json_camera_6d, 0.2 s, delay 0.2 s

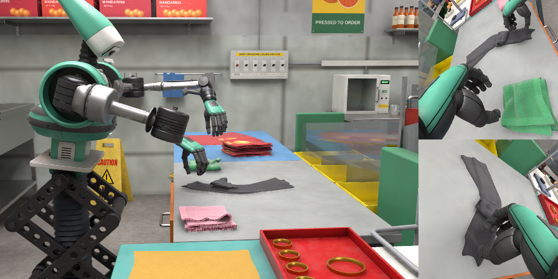R -52 114 1589, 4 99 14, 94 1 -33, 34, tips 15 22 124, 21 72 125, 4 72 125, -13 71 122, -28 74 109. L 11 -31 1853, 0 99 17, -41 -15 90, 47, tips 15 -16 124, 21 -78 125, 4 -78 126, -13 -78 122, -28 -80 109. Base. Camera 1240, 0 -99 -17
{"right": {"position": [-0.052, 0.114, 1.589], "rotation": [0.328, -0.147, 0.933, 0.944, 0.009, -0.330], "gripper": 0.034, "thumb": [0.015, 0.022, 0.124], "index": [0.021, 0.072, 0.125], "middle": [0.004, 0.072, 0.125], "ring": [-0.013, 0.071, 0.122], "little": [-0.028, 0.074, 0.109]}, "left": {"position": [0.011, -0.031, 1.853], "rotation": [-0.912, 0.064, -0.405, -0.410, -0.152, 0.899], "gripper": 0.047, "thumb": [0.015, -0.016, 0.124], "index": [0.021, -0.078, 0.125], "middle": [0.004, -0.078, 0.126], "ring": [-0.013, -0.078, 0.122], "little": [-0.028, -0.080, 0.109]}, "base": [0.000, 0.000, 0.000]}

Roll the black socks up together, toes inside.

{"right": {"position": [-0.048, 0.153, 1.594], "rotation": [0.320, -0.144, 0.937, 0.947, 0.016, -0.321], "gripper": 0.034, "thumb": [0.015, 0.023, 0.124], "index": [0.021, 0.072, 0.125], "middle": [0.005, 0.072, 0.125], "ring": [-0.013, 0.072, 0.122], "little": [-0.028, 0.074, 0.109]}, "left": {"position": [0.011, -0.031, 1.853], "rotation": [-0.912, 0.064, -0.405, -0.410, -0.152, 0.899], "gripper": 0.048, "thumb": [0.015, -0.016, 0.124], "index": [0.021, -0.078, 0.125], "middle": [0.004, -0.078, 0.126], "ring": [-0.012, -0.079, 0.122], "little": [-0.028, -0.080, 0.109]}, "base": [0.000, 0.000, 0.000]}
